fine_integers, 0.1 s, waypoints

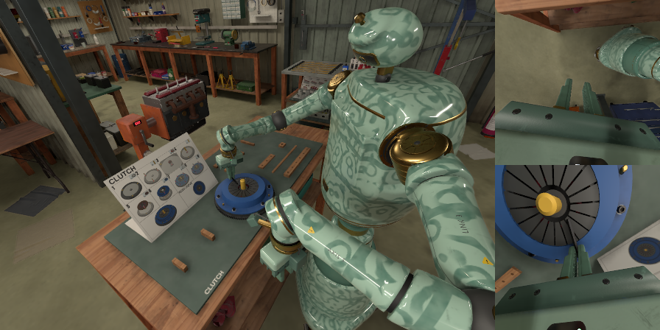R 518 -178 87, 3 2 -100, 86 51 4, 5. L 346 349 208, 1 0 -100, -79 -62 0, 21. Base. Camera 399 642 750, 4 -80 -59, -100 0 -7
51756,-17839,8746,15472,27087,480,489,34649,34946,20807,-28237,13747,-83,2111,0,0,0

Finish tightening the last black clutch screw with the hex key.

51992,-17739,8702,16075,26677,493,0,34658,34913,20840,-28238,13747,-76,2111,0,-4,-5
